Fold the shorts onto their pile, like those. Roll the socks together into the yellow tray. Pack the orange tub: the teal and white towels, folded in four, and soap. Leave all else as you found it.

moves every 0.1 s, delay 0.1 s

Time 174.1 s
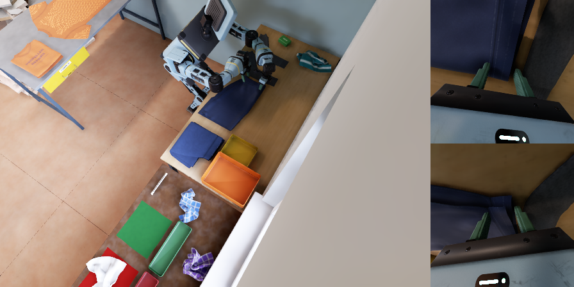C566 R543928573520596480556506582053e485873522 L571928553490599499555506583052e551879627

R500505499500501500500 L499507500
R500504499 L500505501
R501504499 L500504500
hold
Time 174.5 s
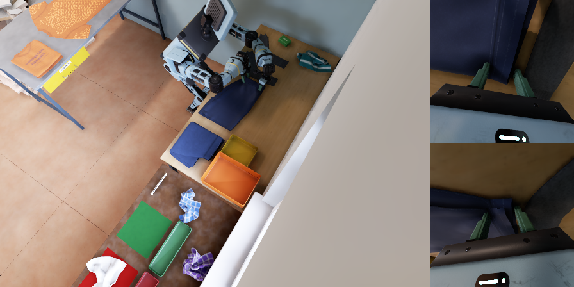C566 R543930573520596479557506582053e485874522 L570930553490599499554506584052e550880626

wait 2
R500503499 L500505500
hold
L500504500
R501504499500500500495 L500504500501500500496
L500504500500500500500
R500503499500500501495 L500505501500500500494
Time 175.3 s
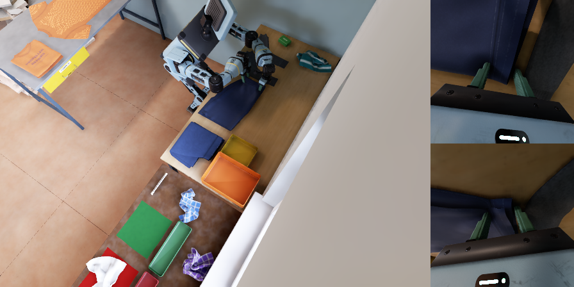C566 R543930573520596479557506582048e485874522 L570930553490599499554506584050e550880626

R500503500499500501500
R501503500499500501495 L501504501500500501494
R501504500
R501504500500500500495 L501505501501500500495
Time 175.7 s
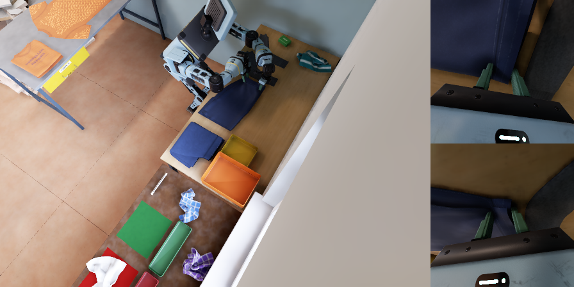C566 R542930572518596478557508582039e485874523 L570930553489599497554508583039e551881627

L501505501501500500500
R501503501500500501495 L502505501500500501495
hold
R501504501499500500495 L502505502500500500495
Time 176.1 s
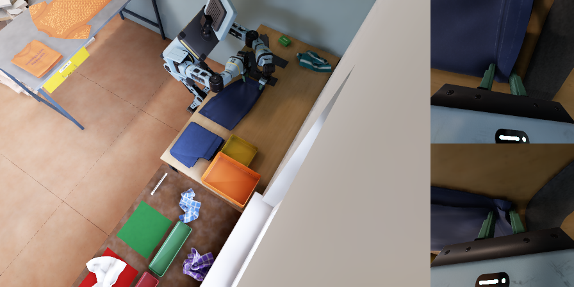C566 R542930572518596477557509581030e486874523 L570930553488599497555509583031e552881628

hold
R501504500500500501495 L501504502501499500495
L501504501501499501500
R501504501500501501494 L502505501500500501494
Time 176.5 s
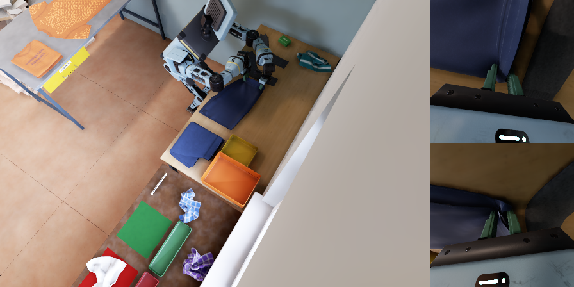C566 R543930572517595476557510581022e486874524 L570930553488599496554510583022e552881629

hold
R500504500500500500494 L501505501500500500494
R500504500500500500500
R500505500499500501495 L502505501500500501495
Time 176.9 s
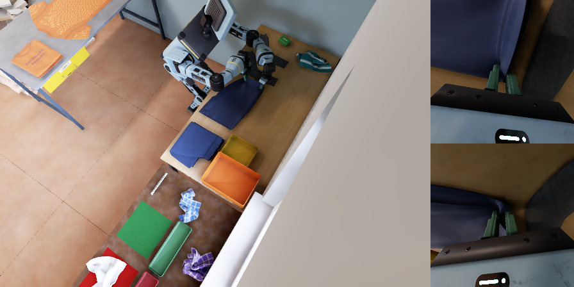C566 R543930573517595475558511581014e487874525 L570930553487599494554512583015e553881629

hold
R500505499500500501494 L501505500500500500494
R499505499500500501494 L501504500500500500500
R499506499 L502505501500500501495
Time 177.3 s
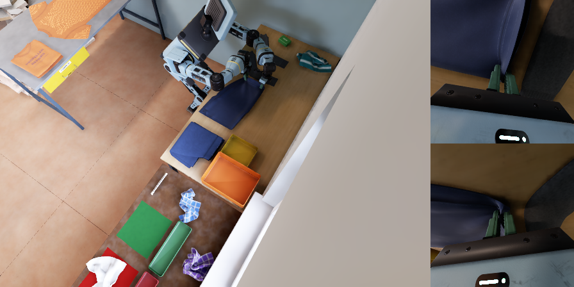C566 R543929573517595474558512581009e487873525 L570930553487599493554513583010e553881630

R499505500499501502500 L501505501500500501495
hold
L502506501
L502505501
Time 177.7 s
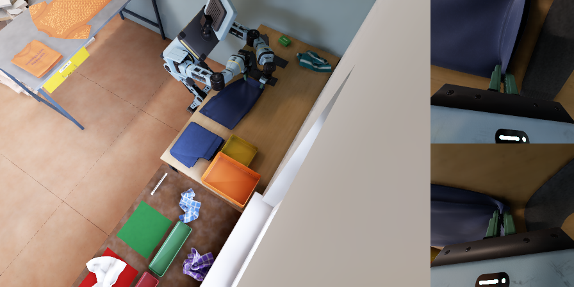C566 R543929573516595473559513580009e487873526 L570929553486599492554514583008e554881630

hold
R499505500
hold
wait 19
R498497499503499500500 L501498501503500498500
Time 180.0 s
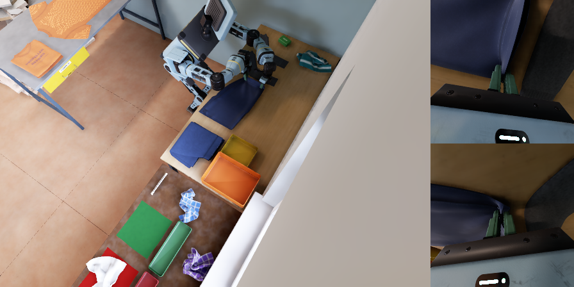C566 R543929573516595472559514580009e488873526 L570929553485599492554514583008e554881630

R497490499505498499500 L499491501505500497500
R496486499506498498500 L498486499506500497500
R495482501505498498500 L497482500505500497500
R492477503 L492477502503500497500
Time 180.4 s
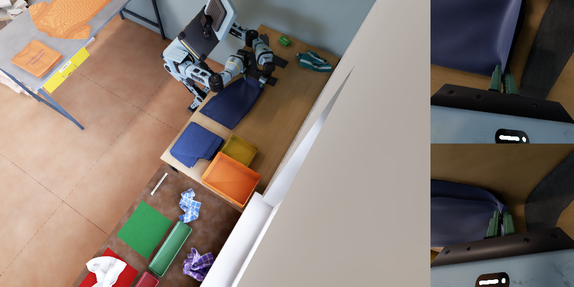C566 R542924572518596479557507582007e485872523 L569924553489599499554507584007e551879627

R488473505501499500500 L489473504
R486470506501500500500 L488470505
R486471506e494481500 L487470505
R486471506e497488501 L487470505e501482506
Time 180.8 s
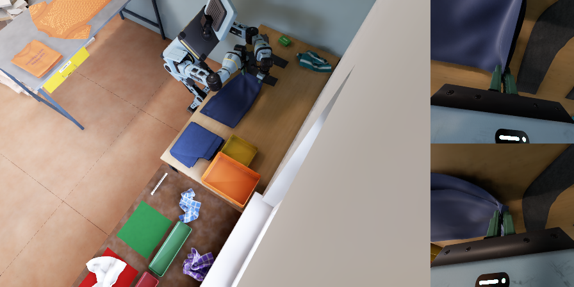C566 R537912574520596481556505583007e482867521 L564913555491600501555504584007e551873628

R486470506e495482502 L487470505e499481505
R487471506 L486469504
R486471506 L486470505
R486470506 L487470505
